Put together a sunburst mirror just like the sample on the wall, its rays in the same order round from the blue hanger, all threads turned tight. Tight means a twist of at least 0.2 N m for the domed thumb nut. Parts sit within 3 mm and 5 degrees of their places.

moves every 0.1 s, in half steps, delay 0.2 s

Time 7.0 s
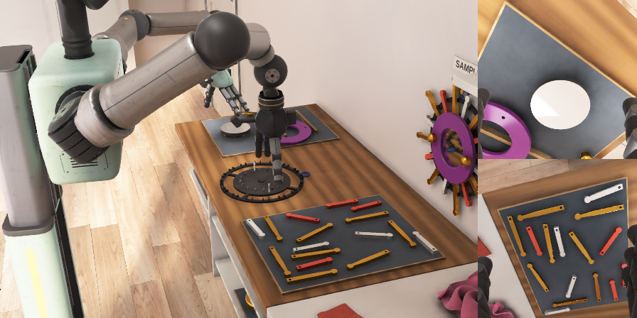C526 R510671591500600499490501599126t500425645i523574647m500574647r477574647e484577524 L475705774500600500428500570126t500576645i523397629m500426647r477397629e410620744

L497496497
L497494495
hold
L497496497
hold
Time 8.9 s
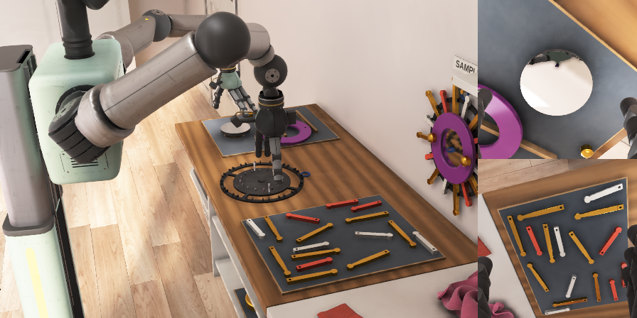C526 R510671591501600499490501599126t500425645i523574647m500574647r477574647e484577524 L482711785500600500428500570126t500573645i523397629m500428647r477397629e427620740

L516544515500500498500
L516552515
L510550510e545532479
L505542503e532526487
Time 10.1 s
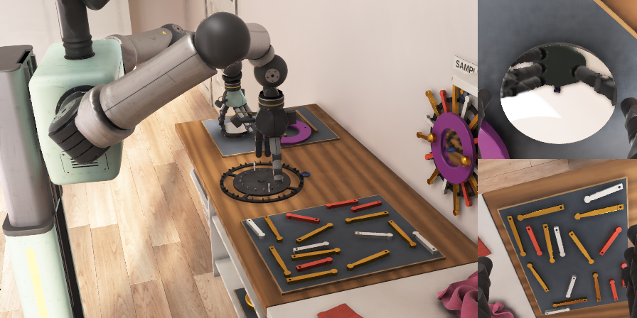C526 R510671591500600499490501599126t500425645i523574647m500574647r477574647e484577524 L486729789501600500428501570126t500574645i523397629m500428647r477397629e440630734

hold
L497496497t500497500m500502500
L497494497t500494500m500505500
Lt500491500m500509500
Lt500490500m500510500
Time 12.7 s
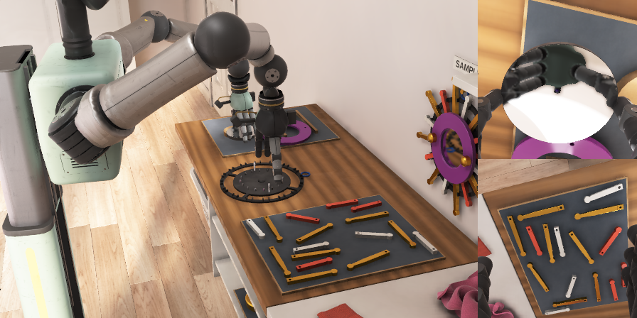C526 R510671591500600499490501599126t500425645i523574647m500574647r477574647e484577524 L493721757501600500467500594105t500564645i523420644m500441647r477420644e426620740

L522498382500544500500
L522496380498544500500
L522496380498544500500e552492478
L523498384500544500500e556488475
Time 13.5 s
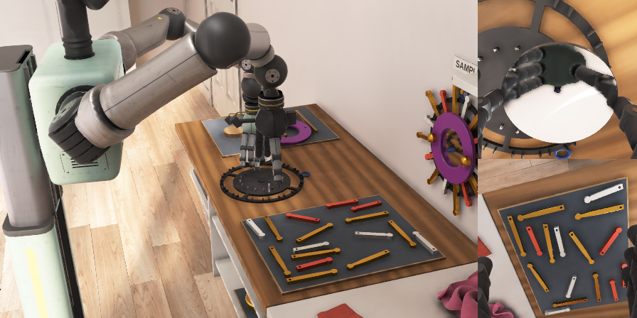C526 R510671591500600499490501599126t500425645i523574647m500574647r477574647e484577524 L503721707500600500533500595105t500564645i523421644m500441647r477421644e442617733

L505502468498514498500
L501500485
hold
L498496498500500500500
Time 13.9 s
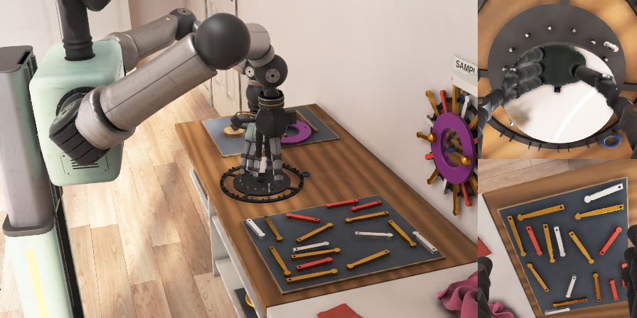C526 R510671591500600499490501599126t500425645i523574647m500574647r477574647e484577524 L506723695499600499550501587105t500564645i523421644m500441647r477421644e449617729

hold
L500500498
L500514498
L499526496502500500500
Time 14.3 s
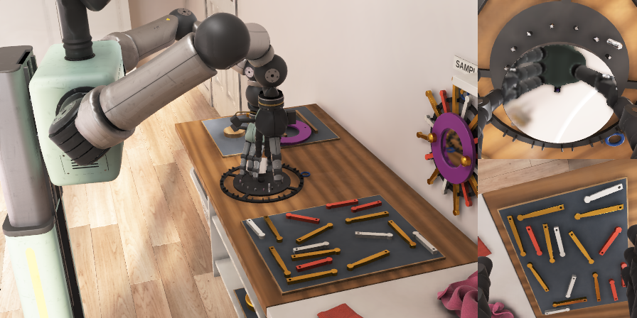C526 R510671591501600499490501599126t500425645i523574647m500574647r477574647e484577524 L506723694500600499551501586105t500564645i523421644m500441647r477421644e449617728

L499530496
L498528498
L498522498500502500500
L498516498
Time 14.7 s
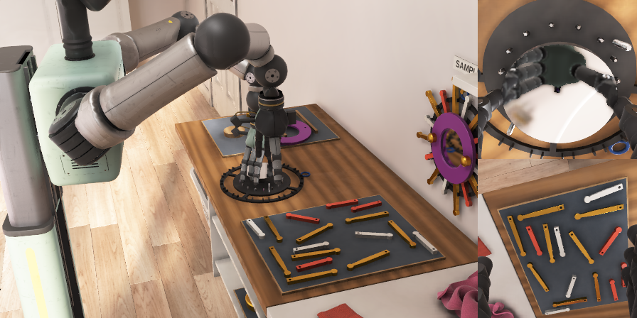C526 R510671591500600499490501599126t500425645i523574647m500574647r477574647e484577524 L506728694500600500551501586105t500564645i523421644m500441647r477421644e451620727

L498510498
L498506498
L499504496
L499504496
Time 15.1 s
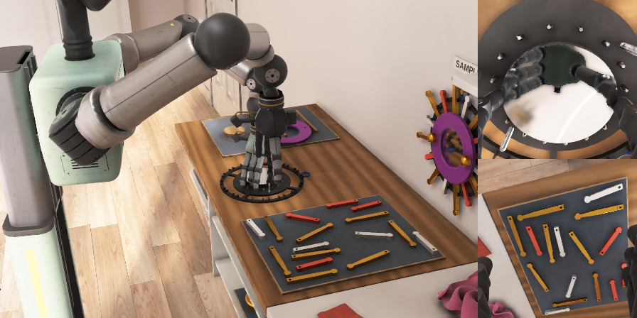C526 R510671591500600499490501599126t500425645i523574647m500574647r477574647e484577524 L506732694499600500551501586105t500564645i523421644m500441647r477421644e452622727

hold
hold
L498498498t500485502m500523501
L498500498t500495501m500508501
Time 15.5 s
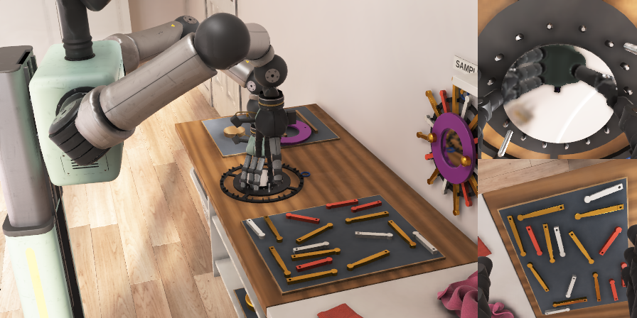C526 R510671591500600499490501599126t500425645i523574647m500574647r477574647e484577524 L506734694500600500551501586105t500564645i523421644m500441647r477421644e452622727

L498498498t500501500m500499500
hold
L498496498t500501500m500499500
L498494498
L498486498t500503501m500498501
L498474498t500503501m500497501
L500464498i500497499m500497500r500497499
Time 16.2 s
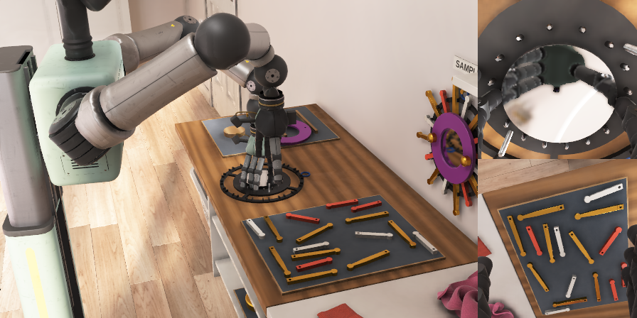C526 R510671591500600499490501599126t500425645i523574647m500574647r477574647e484577524 L506733694499600500551501586110t500567645i523421644m500438647r477421644e452622727

L498460498t500501500i500488493m500497500r500488493e498476500
L500462498t500499499i500483490m500497499r500483490
L498470498t500499499i500484490r500484490
L498484498i500487491r500487491
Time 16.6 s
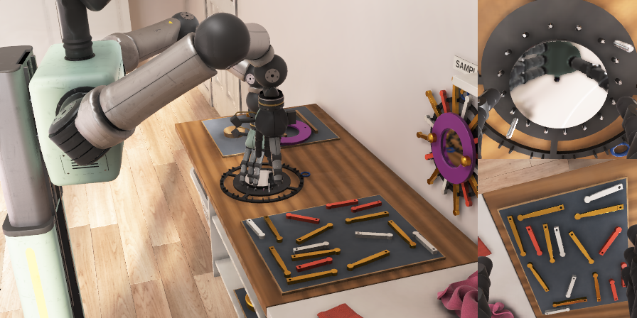C526 R510671591500600499490501599126t500425645i523574647m500574647r477574647e484577524 L506727694500600499551501586117t500570646i523418643m500435647r477418643e451619728

Lt500501500i500492494r500492494
Lt500501500i500495496r500495496
hold
L498496498t500499500i500499499m500502500r500499499
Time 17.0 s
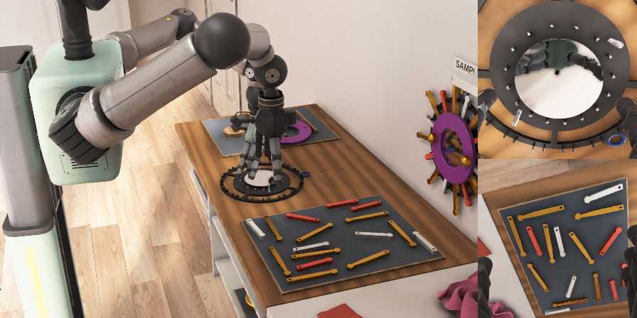C526 R510671591500600499490501599126t500425645i523574647m500574647r477574647e484577524 L506723694500600499551501586118t500569645i523400632m500433647r477400632e450617728

L498492498t500496500m500505500
L500486498t500492500m500508500
L498480498t500490500m500510500
L498474498t500490500m500511500
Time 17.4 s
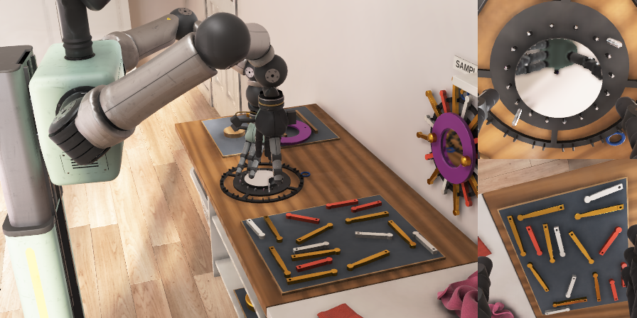C526 R510671591500600499490501599126t500425645i523574647m500574647r477574647e484577524 L506722694500600499551501586113t500567645i523399631m500436647r477399631e450617728

L498474498t500493500m500512500
L500478498t500494500m500512500
L498486498t500494499m500512500
L497494497t500493499m500512500
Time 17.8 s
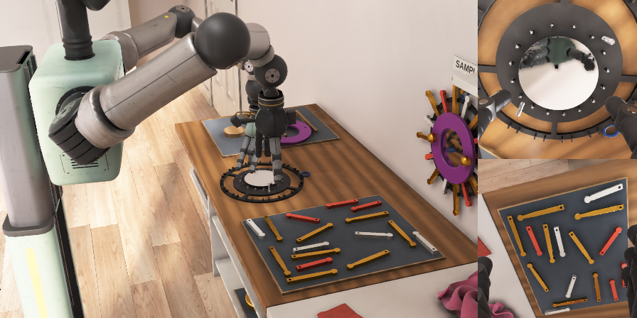C526 R510671591500600499490501599126t500425645i523574647m500574647r477574647e484577524 L506718694500600499551501586090t500557646i523399631m500449647r477399631e449615729

Lt500492499m500512500
Lt500491500m500512500
Lt500491500m500512500
Lt500491500m500512500
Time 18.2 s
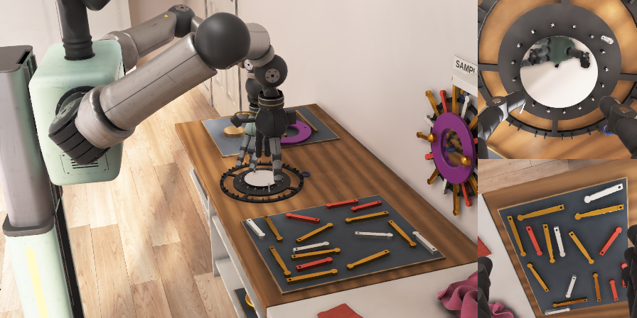C526 R510671591500600499490501599126t500425645i523574647m500574647r477574647e484577524 L506717694500600499551501586069t500550645i523399631m500463647r477399631e449614729

Lt500491500m500505500 B501500496
Lt500490500m500505500 B502499487
L500498498t500489500m500503500 B504497474
Lt500488500 B506496462
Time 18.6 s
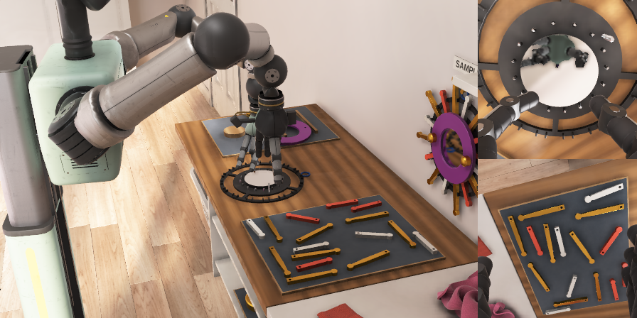C526 R510671590501600499490501600126t500425645i523574647m500574647r477574647e484577523 L506717693500600499552501586050t500541645i523399631m500474647r477399631e449614729

Lt500488500m500502500 B508495452
Lt500497499m500506498 B510494442
Lt500499500m500501500 B511493435
Lt500498500 B511493430
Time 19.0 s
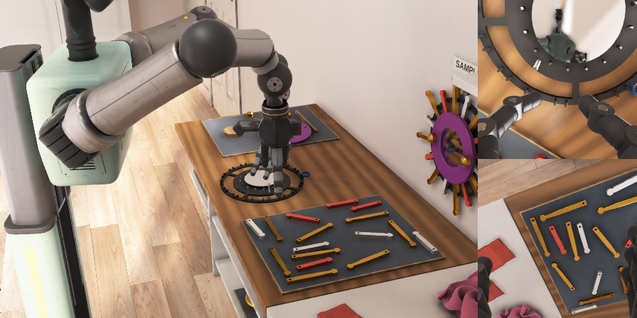C526 R511671573500600499503501600126t500425645i523574647m500574647r477574647e478577512 L521717676499600499562501578033t500528645i523399631m500477647r477399631e466614720

Lt500496499m500504499 B511492425
Lt500500501m500499500 B512492423
Lt500498500 B513492422
Lt500498500i500498498m500497501r500498498 B512492425
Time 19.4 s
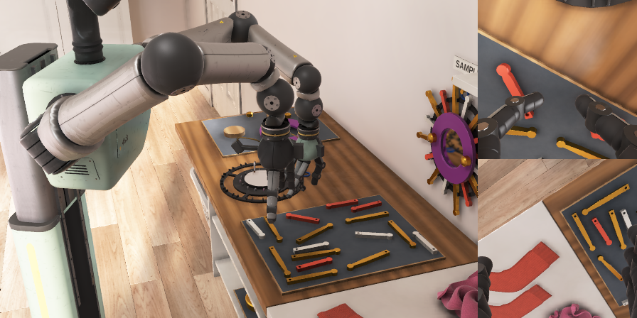C526 R510671548500600499522501598126t500425645i523574647m500574647r477574647e463577493 L538717648499600500576501565030t500527645i523399631m500479646r477399631e494614699

B511493429
Lt500498500 B510493435
Li500497497r500497497 B509494444
B507495454
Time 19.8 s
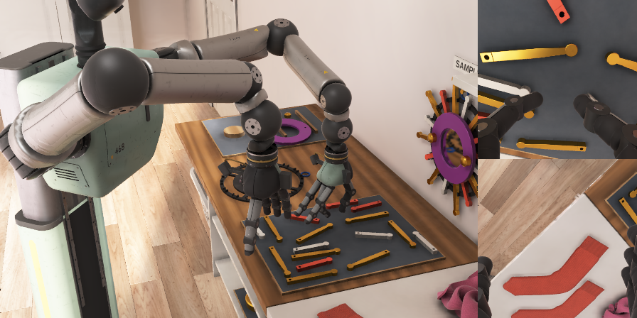C526 R500671516500600499545501589126t500425645i523574647m500574647r477574647e443577476 L552717605499600500590501544029t500525645i523400631m500478647r477400631e520614669

B506497463
B504498475
B502499488
hold
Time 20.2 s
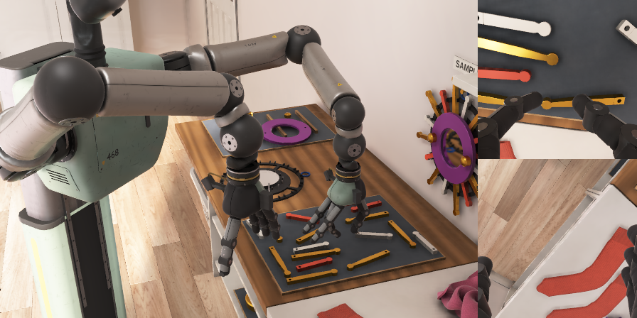C526 R491671501500600499557501582126t500425645i523574647m500574647r477574647e429577467 L554717582499600500595501532028t500524645i523399631m500478647r477400631e533614647

hold
L504498509500490500500
L512498516500478500500
L522498532500458500500
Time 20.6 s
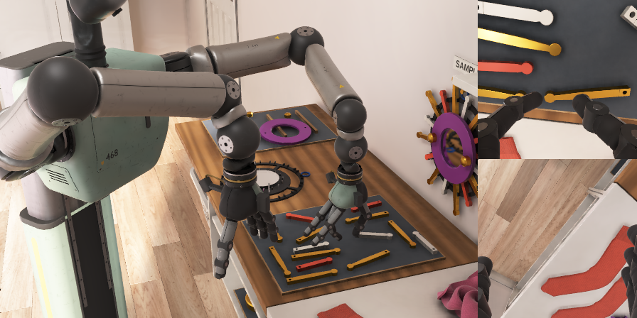C526 R490671500500600499557501582126t500425645i523574647m500574647r477574647e426577466 L555717581499600500595501532028t500524645i523399631m500478647r477400631e534614644

L534498552498436500500
L547500569498420500500
L555504578498412500500
L549520571498418500500e488512529
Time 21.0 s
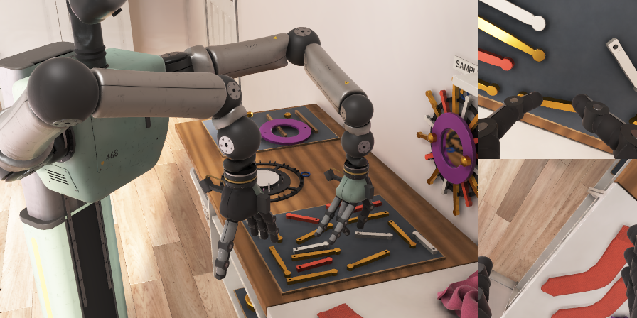C526 R490671499500600499557501582126t500425645i523574647m500574647r477574647e427577466 L561717589499600499576501565028t500524645i523399631m500478647r477400631e533616650

L540532557500430500500
L528530541500448500500
L516522523500468500500
L505512511
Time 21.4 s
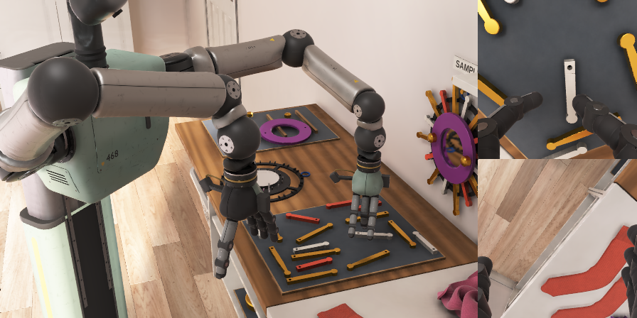C526 R490671500500600499557501582126t500425645i523574647m500574647r477574647e426577466 L571722604499600498528502596028t500524645i523399631m500478647r477400631e530619657

L499502504500496500500
L498498500
hold
L500500498t500498500i500498498m500502500r500498498
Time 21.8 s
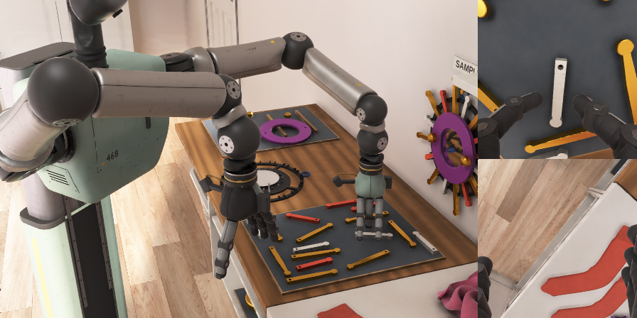C526 R490671500500600499557501582126t500425645i523574647m500574647r477574647e426577466 L573725606499600498518502598028t500524645i523399631m500478647r477400631e530621658

L510518498500500498500m500503499
L518536496t500493498i500500499m500511497r500500499
L512534497t500498500i500497498m500501500r500497498
L504520499t500494498i500498498m500507498r500498498
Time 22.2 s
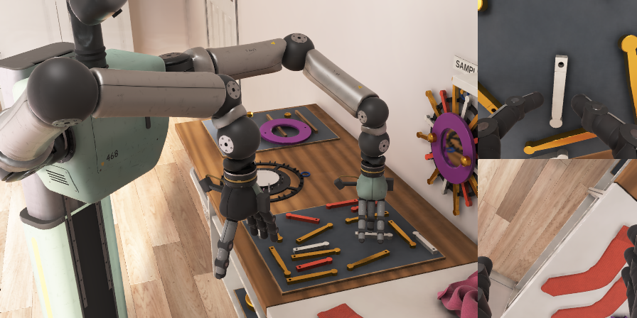C526 R490671500500600499557501582126t500425645i523574647m500574647r477574647e426577466 L575728606500600498518502598025t500523645i523400632m500480646r477400632e530622657

L498508500t500501501i500496496m500496502r500496496
Lm500497501
hold
hold
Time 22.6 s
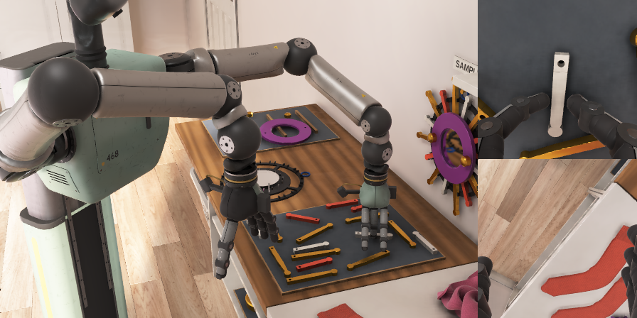C526 R490671500500600499557501582126t500425645i523574647m500574647r477574647e426577466 L576732606500600498518502598018t500519644i523399630m500484646r477399630e531624655

hold
hold
L498498498
hold
L498496498
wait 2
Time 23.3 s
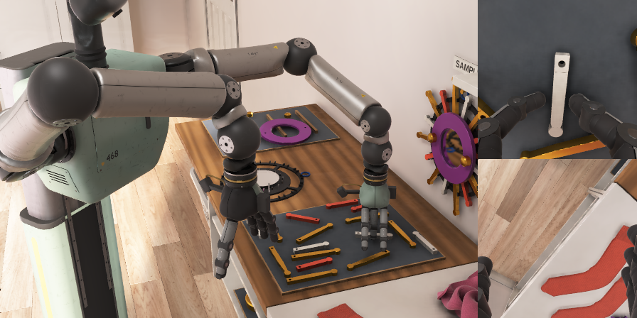C526 R490671500500600499557501582126t500425645i523574647m500574647r477574647e426577466 L576732605500600498518502598022t500521645i523397629m500481646r477397629e531624654

hold
L498500498
L498504498
L498508500
L498508500
L498498498
